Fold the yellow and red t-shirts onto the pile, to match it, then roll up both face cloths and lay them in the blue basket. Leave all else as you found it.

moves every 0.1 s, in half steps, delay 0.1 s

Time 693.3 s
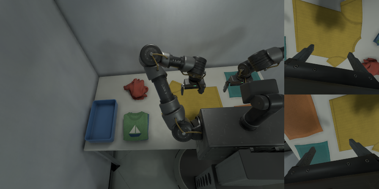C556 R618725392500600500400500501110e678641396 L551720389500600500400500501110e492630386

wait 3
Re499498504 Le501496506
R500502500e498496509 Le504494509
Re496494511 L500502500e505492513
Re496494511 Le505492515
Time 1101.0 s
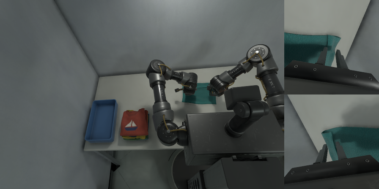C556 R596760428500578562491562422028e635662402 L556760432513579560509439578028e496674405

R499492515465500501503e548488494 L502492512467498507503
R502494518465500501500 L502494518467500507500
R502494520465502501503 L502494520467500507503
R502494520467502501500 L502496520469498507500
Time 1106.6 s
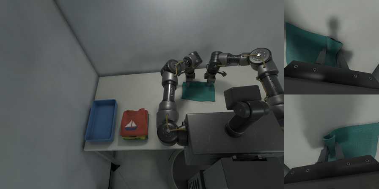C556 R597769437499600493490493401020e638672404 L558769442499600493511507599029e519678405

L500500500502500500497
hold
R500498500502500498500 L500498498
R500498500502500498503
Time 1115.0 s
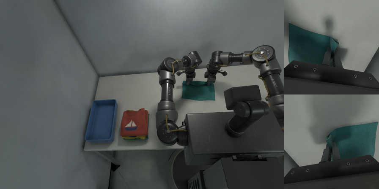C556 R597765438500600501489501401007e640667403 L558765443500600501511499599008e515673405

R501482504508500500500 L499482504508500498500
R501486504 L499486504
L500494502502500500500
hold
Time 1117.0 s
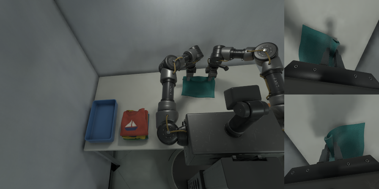C556 R597755441500600500489500401015e639661402 L558755446500600500511500599015e517667404

hold
R499488494 L501490494
R500478490 L500480490
R500474490 L499476488
R500478492500498498504 L498480490500498502504
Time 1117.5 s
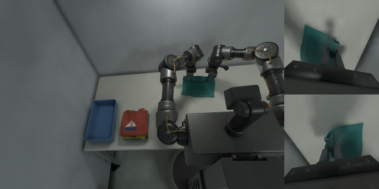C556 R597753441500600500489500401015e640660401 L558753446500600500511500599015e516666404

R499484496 L499484496
R498490498500500500500 L500488500500500500500
R500494500
hold
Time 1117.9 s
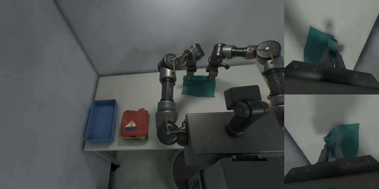C556 R597750440500600500490500401019e640658401 L558750445500600500510500599019e515664403

R500498500
hold
hold
hold
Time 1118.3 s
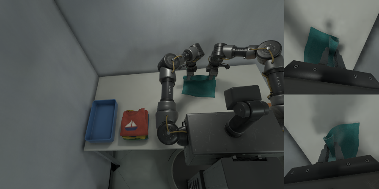C556 R597749440500600500489500401019e640657401 L558749444500600500510500599019e515664403

hold
R500498500 L500496500500500500491
R500494498 L500494500500500500491
R500492498 L500494500500500500491
R500492498 L500494498500502500494
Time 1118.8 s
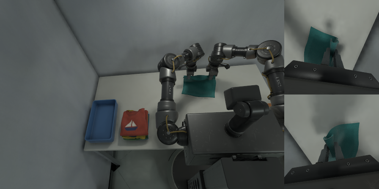C556 R597749440500600500489500401019e640657400 L558749445500600500510500599012e515663403

R500492500 L500492500500502500494
R500492500500500500503 L498492500500500500494
R500492500 L500492500
R500494500 L500492500
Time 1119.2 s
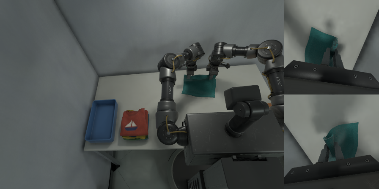C556 R597747440500600500489500401019e640656400 L558748444500600500511500599009e515663403

R500496500
hold
hold
L500500500500500500490
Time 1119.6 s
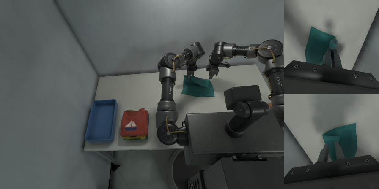C556 R597746440500600500489500401022e640656400 L558747445500600500511500599005e515662403

hold
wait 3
R499500496500500500503 L499514504
R499502494500500500504 L500530510
R500504490 L501542514
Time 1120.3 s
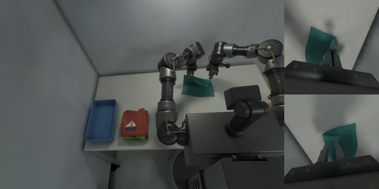C556 R597747439500600500489500401022e640656400 L558747445500600500511500599005e516662403

R499504488 L503540516
R499506484 L504540518
R498506480500500500504 L502540518
R497510476e510498498 L501536516
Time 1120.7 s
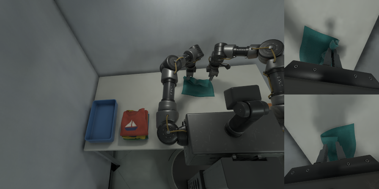C556 R597747437500600500489500401026e642656400 L558756448500600500511500599005e519669404

R497510474e510498498 L501530514500500500510
R499510474e510498498 L502520512500500500508
R497510474500500500504 L502512508500500500521
R497512474 L501506504
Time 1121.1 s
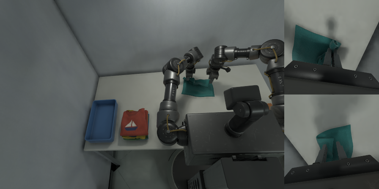C556 R596749432500600500489500401030e643656400 L559762451500600500511500599010e523674404

R497512474 L500500502502500500517
R496510472 L500484500
R496510472500500500504 L499468496500500500504
R499510474 L498456490
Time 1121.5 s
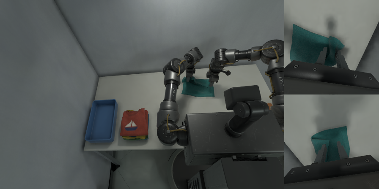C556 R596751428500600500489500401034e645657400 L559763452500600500511500599030e523674404

R499508476 L499458486
R498506480 L496472480
R499506484 L495490475500498500503e469480500
R499506488 L493500465e462486502
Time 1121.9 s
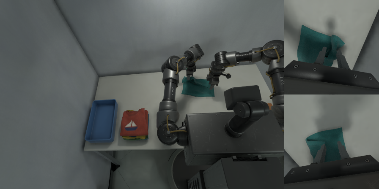C556 R595753422500600500489500401038e646658400 L558754449500600500511500599034e520669404

R499506488 L489500455500500500500e453486502
R499506488 L486502442e445490501
R500504490500500500503 L484502434500500500503
R501502494 L482504426
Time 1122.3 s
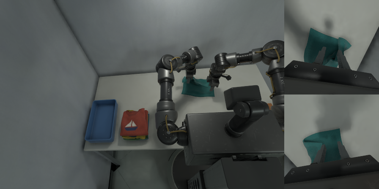C556 R595755420500600500489500401038e647658400 L557754441500600500511500599037e511666404

R503502495 L483504428e450488496
L487502450e469488496
Le489492498
hold
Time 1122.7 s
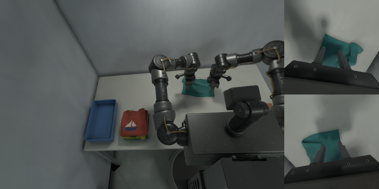C556 R596755419500600500489500401041e647659400 L553755428500600501511499599040e501664403

hold
hold
hold
hold
